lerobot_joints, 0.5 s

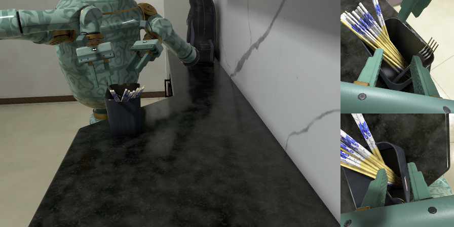R joints 123 66 -104 133 118 -105 141, 425 -278 177, 30 -8 -95, -64 -76 -14, 32. L joints 63 9 -54 112 82 -81 16, 427 -144 197, 16 -83 -53, -99 -9 -15, 42. Torso joints 296. Camera 1235 -818 479, -63 66 -40, 73 68 -3
{"right_j1.pos": 122.8, "right_j2.pos": 65.5, "right_j3.pos": -103.5, "right_j4.pos": 132.8, "right_j5.pos": 118.1, "right_j6.pos": -104.9, "right_j7.pos": 141.2, "right_grip.pos": 29, "left_j1.pos": 63.4, "left_j2.pos": 8.5, "left_j3.pos": -54.4, "left_j4.pos": 112.4, "left_j5.pos": 81.8, "left_j6.pos": -81.0, "left_j7.pos": 16.4, "left_grip.pos": 38, "t1.pos": 296.1}

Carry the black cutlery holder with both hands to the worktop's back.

{"right_j1.pos": 123.5, "right_j2.pos": 62.8, "right_j3.pos": -105.4, "right_j4.pos": 133.1, "right_j5.pos": 117.5, "right_j6.pos": -108.0, "right_j7.pos": 145.8, "right_grip.pos": 29, "left_j1.pos": 66.6, "left_j2.pos": 5.7, "left_j3.pos": -58.0, "left_j4.pos": 112.2, "left_j5.pos": 72.6, "left_j6.pos": -91.0, "left_j7.pos": 44.9, "left_grip.pos": 36, "t1.pos": 296.1}
